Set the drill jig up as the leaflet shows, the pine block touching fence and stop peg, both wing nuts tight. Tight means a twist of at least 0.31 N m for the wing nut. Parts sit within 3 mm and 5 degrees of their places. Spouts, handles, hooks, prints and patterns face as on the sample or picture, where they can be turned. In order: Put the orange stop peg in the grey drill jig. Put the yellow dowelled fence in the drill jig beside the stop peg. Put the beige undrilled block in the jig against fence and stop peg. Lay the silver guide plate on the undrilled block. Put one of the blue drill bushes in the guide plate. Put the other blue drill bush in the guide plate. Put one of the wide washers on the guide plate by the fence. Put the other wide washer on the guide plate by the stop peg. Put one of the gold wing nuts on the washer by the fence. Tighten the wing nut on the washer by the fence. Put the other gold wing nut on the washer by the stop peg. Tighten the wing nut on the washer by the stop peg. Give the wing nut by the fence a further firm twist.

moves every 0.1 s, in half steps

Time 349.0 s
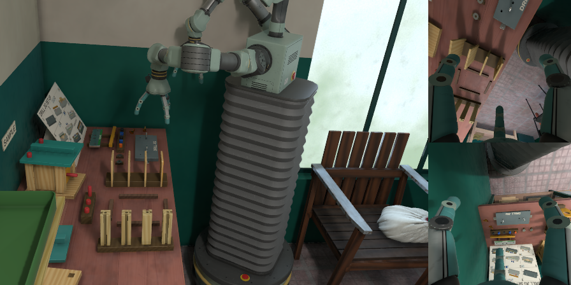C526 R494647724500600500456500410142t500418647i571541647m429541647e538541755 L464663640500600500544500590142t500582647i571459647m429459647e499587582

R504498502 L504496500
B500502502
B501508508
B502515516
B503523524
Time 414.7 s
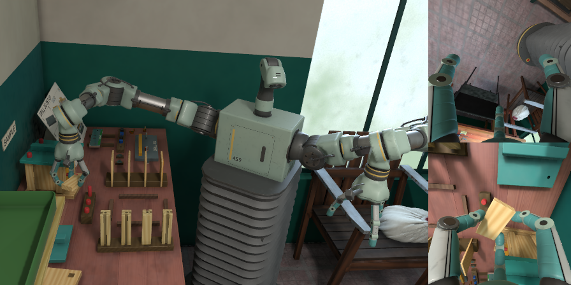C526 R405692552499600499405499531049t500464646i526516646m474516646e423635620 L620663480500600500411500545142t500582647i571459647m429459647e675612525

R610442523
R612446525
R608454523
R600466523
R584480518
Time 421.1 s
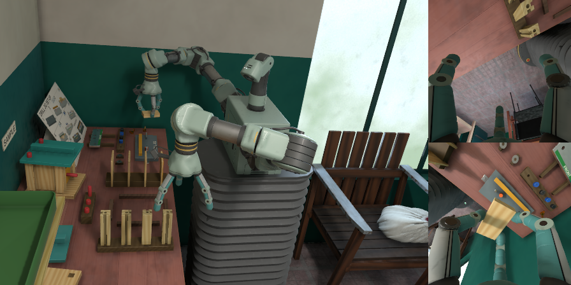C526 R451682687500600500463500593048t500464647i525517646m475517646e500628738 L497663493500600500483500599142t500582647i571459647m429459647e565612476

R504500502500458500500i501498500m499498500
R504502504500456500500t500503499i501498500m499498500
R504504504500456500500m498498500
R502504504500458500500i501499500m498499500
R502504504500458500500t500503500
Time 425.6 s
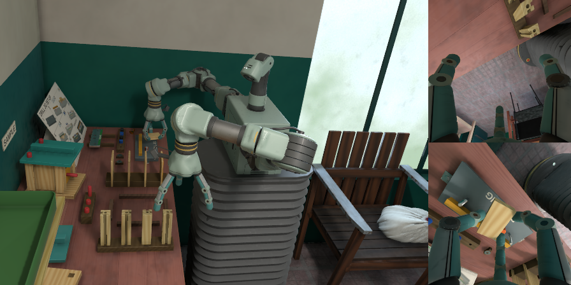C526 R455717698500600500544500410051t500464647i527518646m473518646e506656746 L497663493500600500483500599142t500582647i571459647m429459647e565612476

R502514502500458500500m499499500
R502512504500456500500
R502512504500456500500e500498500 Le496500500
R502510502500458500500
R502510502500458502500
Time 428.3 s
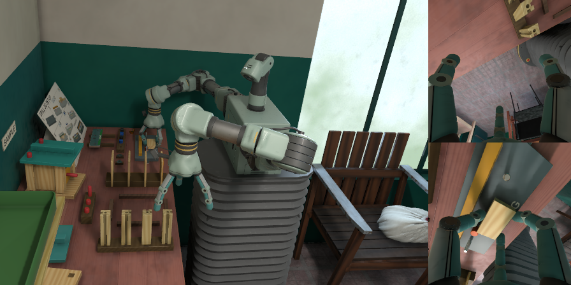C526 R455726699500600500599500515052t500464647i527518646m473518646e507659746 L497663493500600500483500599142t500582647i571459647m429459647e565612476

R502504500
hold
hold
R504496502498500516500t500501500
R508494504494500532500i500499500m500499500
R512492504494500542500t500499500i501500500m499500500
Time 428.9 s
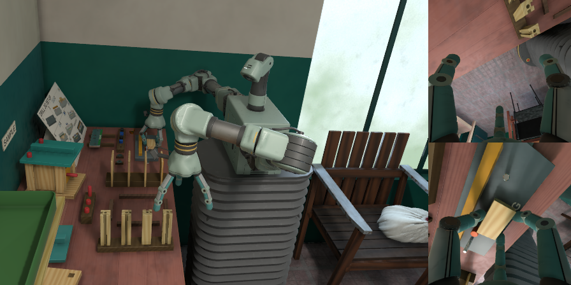C526 R455726699491600499598509515052t500463647i527518646m473518646e511659748 L497663493500600500483500599142t500582647i571459647m429459647e565612476

R508492502494500542500t500498500i502501500m498501500
R494494498496500530500t500496500i504502500m497502500
R480496496496500516500t500496500i504503500m496503500
R472498496t500498500i505502500m496502500
R472498496m496501500
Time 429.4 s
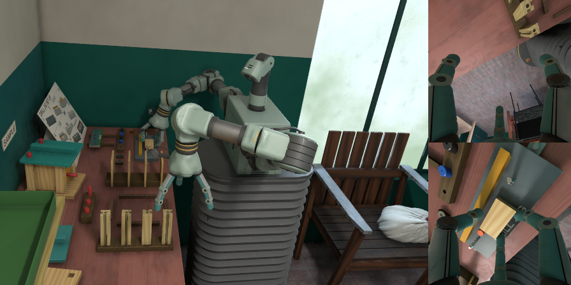C526 R453725698470595495594530514060t500459647i531520647m469520646e519659751 L497663493500600500483500599142t500582647i571459647m429459647e565612476

R484498500500496500500
R496496506500492500500t500501499
R504496512500486500500
R506496512500484500500i501499500
R500498504m500499500
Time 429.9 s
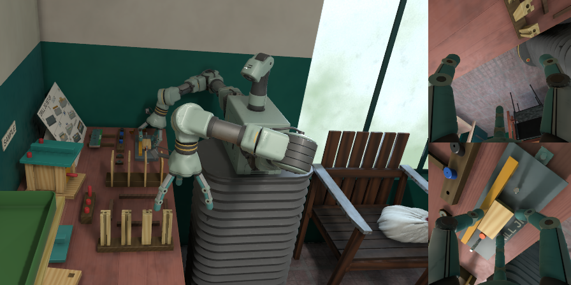C526 R450725700471595493593530521063t500460647i533521647m466521646e519659751 L497663493500600500483500599142t500582647i571459647m429459647e565612476

R494498494
R494498490
R498498492
R500498494
R500498498
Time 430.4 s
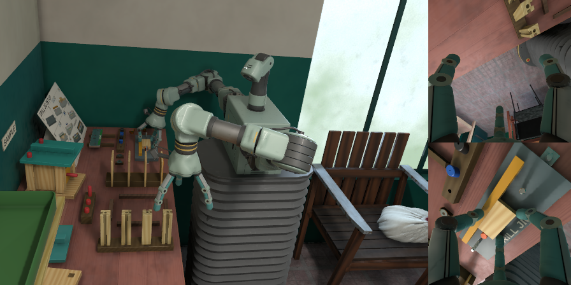C526 R449725699471595493593530523064t500460646i535521647m466520646e517659750 L497663493500600500483500599142t500582647i571459647m429459647e565612476

R502498504i499498500
R506496510
R506486510i498497500
R506478508500500498500i499499500
R500472502504500486500
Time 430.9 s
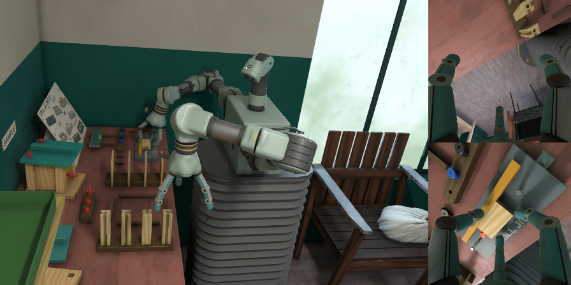C526 R450724700471595493593530523063t500460646i534519647m466520646e519658751 L497663493500600500483500599142t500582647i571459647m429459647e565612476

R496474498506500476500
R494482494506498478500
R498492498
R502496500
hold
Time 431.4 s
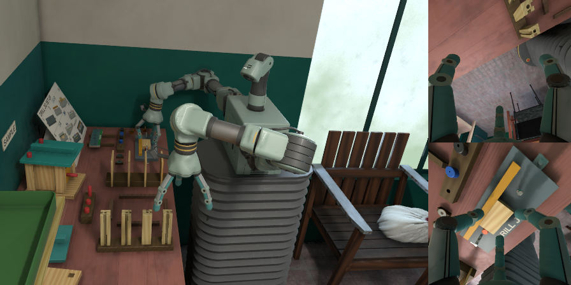C526 R449721700483599496595517524063t500460646i534519647m466520646e512658749 L497663493500600500483500599142t500582647i571459647m429459647e565612476

hold
hold
hold
hold
hold
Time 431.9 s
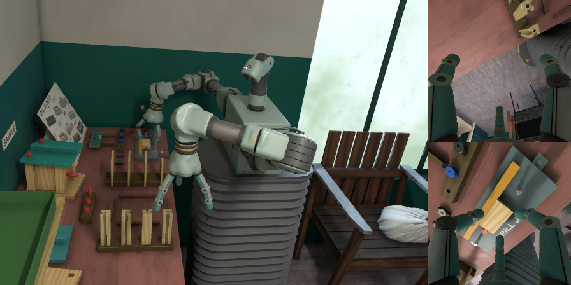C526 R449721700483598496595517524063t500460646i534519647m466520646e512658749 L497663493500600500483500599142t500582647i571459647m429459647e565612476

R506498504496500514500
R510500506494500526500
R510510504494500524500
R506520500
R500524498
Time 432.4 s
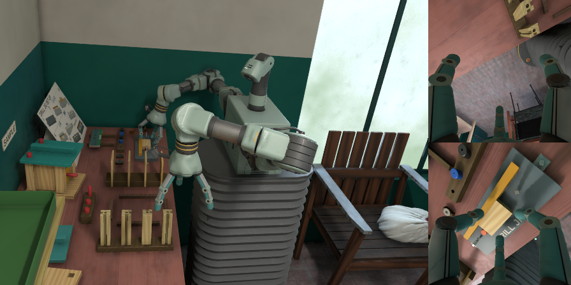C526 R450722700471595493592530523063t500460646i534519647m466520646e520658751 L498663493500600500483500599142t500582647i571459647m429459647e565612476

R498520498
R498510494
R498502490
R500498490
R498496492
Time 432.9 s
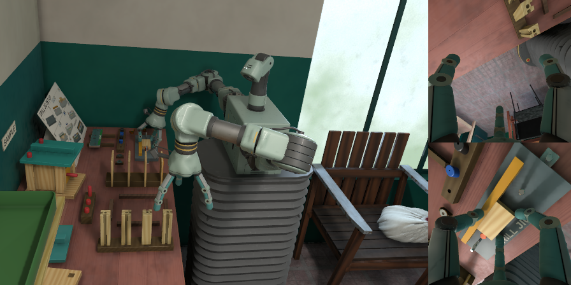C526 R449726699471595492593530523063t500460646i534520647m466520646e518659750 L497663493500600500483500599142t500582647i571459647m429459647e565612476

R500496494
hold
R504498502
R504496508
R506488510
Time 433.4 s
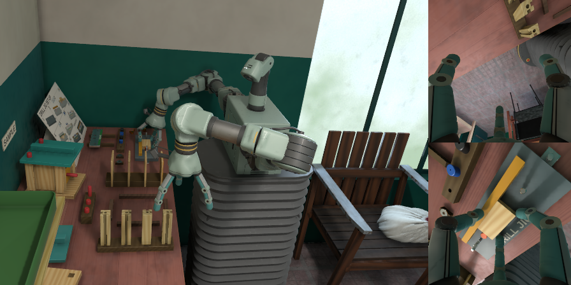C526 R449725698471595493593530523064t500460646i536521647m466520646e518659750 L497663493500600500483500599142t500582647i571459647m429459647e565612476

R504478508500500498500
R502472504504500486500
R498474500506500476500
R496482498506500478500
R498490498
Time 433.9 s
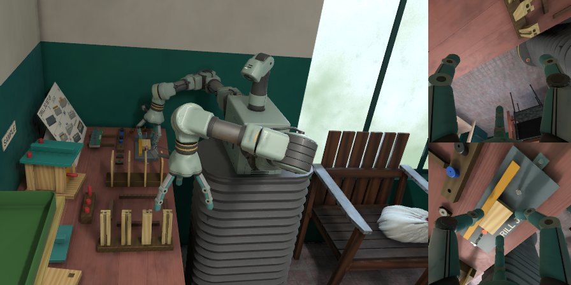C526 R449721700482598495595519524063t500460646i534520647m466520646e513658749 L497663493500600500483500599142t500582647i571459647m429459647e565612476

hold
hold
hold
hold
hold
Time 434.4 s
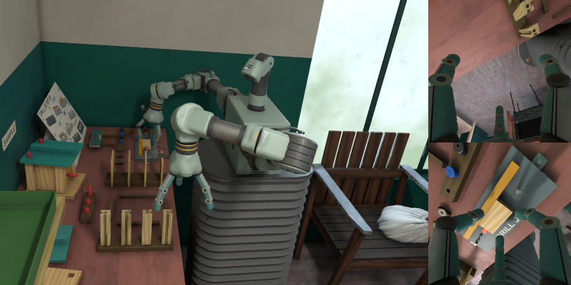C526 R450720700483598496595517524063t500460646i534520647m466520646e512658749 L497663493500600500483500599142t500582647i571459647m429459647e565612476

hold
hold
R502492500t500492500i508504500m492504500
R500484500t500485500i513508500m486508500
R488470502500502498500m487507500e484488494 Le496500500
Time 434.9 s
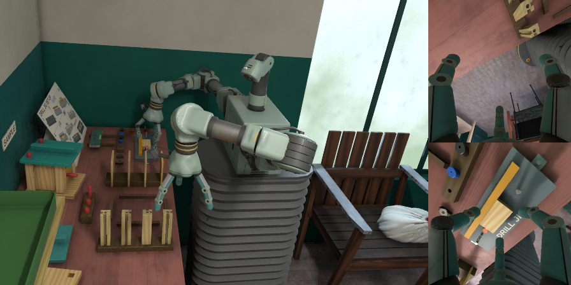C526 R449719700483599496596517524083t500450647i542524647m458525647e512658749 L497663493500600500483500599142t500582647i571459647m429459647e565612476

R470458504500504496500
R436456508500504496500
R408464510502504494500
R388478511502504494500i501500500
R380488511502504496500
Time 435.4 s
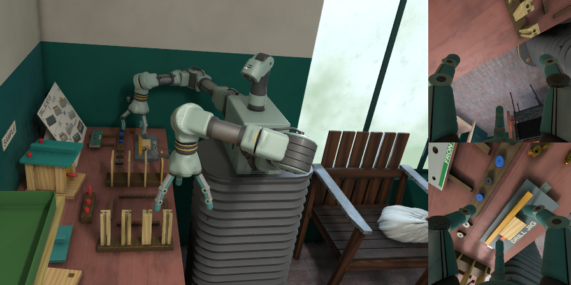C526 R433712701488599497597513521093t500445646i547527647m453527647e499656742 L497663493500600500483500599142t500582647i571459647m429459647e565612476

R380500511502504496500
R380506511502504496500
R382516513502506496500
R384526513e404510409
R396538511502504498500
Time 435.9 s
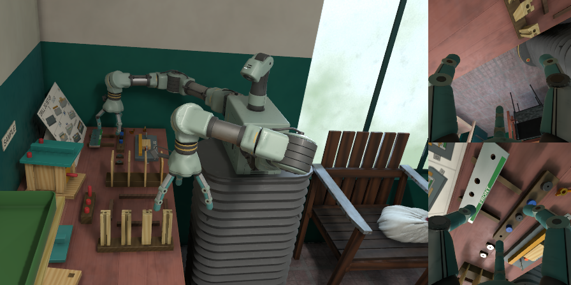C526 R402715705492600498598508517093t500445646i547527647m453527646e477657725 L497663493500600500483500599142t500582647i571459647m429459647e565613476

R414544510502504498500
R446544508502504496500
R472538506504504498500
R490524504
R500510502502502500500
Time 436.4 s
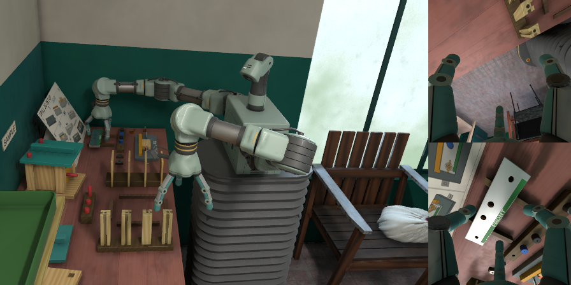C526 R391724706495600499599505515093t500445646i547527647m453527646e465661709 L497663493500600500483500599142t500582647i571459647m429459647e565613476

hold
hold
hold
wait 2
Rt500499500i494497500m506497500
Ri495497500m505497500
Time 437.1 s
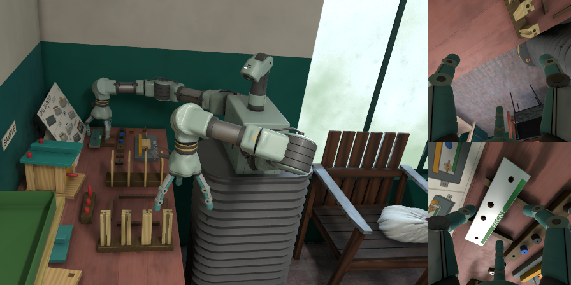C526 R391724706495600499599505515092t500445646i546527647m453527647e465662709 L497663493500600500483500599142t500582647i571459647m429459647e565613476

Ri495497500m505497500
Rt500499500i496497500m504498500
Ri496498500m504498500
Ri496498500
Ri496498500m503498500
Rm503498500
Ri497498500
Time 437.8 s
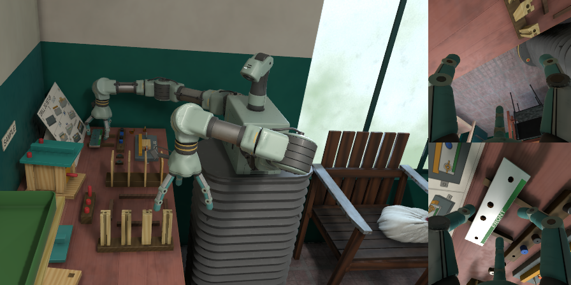C526 R391724706495600499599505515081t500444646i538522647m461523647e465662709 L497663493500600500483500599142t500582647i571459647m429459647e565613476

Ri497498500m503498500
Ri497498500
Ri497498500m503498500
Ri497498500
R502504500i492495500m508496500
R500514498i492495500m508496500
R500520498i492495500m508496500
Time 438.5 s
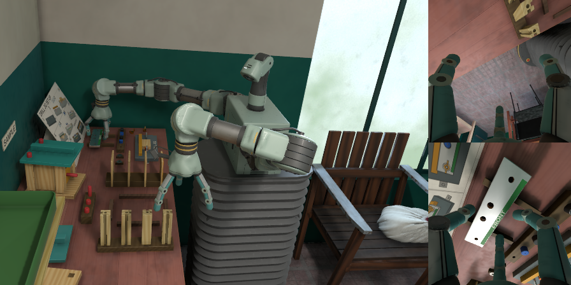C526 R391725706495600499599505514069t500444646i530517647m468518647e465662708 L497663493500600500483500599142t500582647i571459647m429459647e565613476

R500520500i494497500m507496500
R502512500
hold
R504498500
Rm501499500
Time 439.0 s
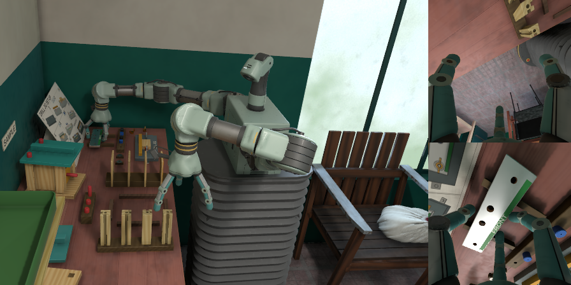C526 R391729706495600499599505514057t500444646i523513647m477514647e464664707 L497663493500600500483500599142t500582647i571459647m429459647e565613476

hold
Rt500513500
Rt500517500
Rt500517500
Rt500516499
Rt500518498i500497499m500497500
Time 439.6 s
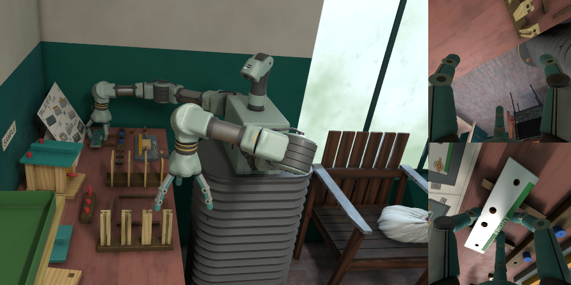C526 R391729706495600499599505515051t500456647i523516647m477516647e464664707 L497663493500600500483500599142t500582647i571459647m429459647e565613476

Rt500520496i500494498m500494499
Rt500521494i500489497m500490498
Rt500522494i498487497m501488498
Ri496486497m503487497
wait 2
R502494500
R502492500
R502488500
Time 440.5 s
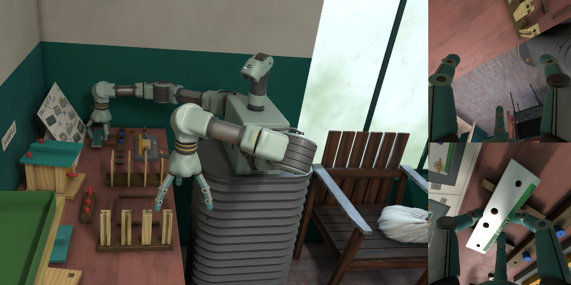C526 R391728706495600499599505514050t500459647i523518647m477518647e464664707 L497663493500600500483500599142t500582647i571459647m429459647e565613476

R504482500
R504478500
R506474498
R518464496
R538454494
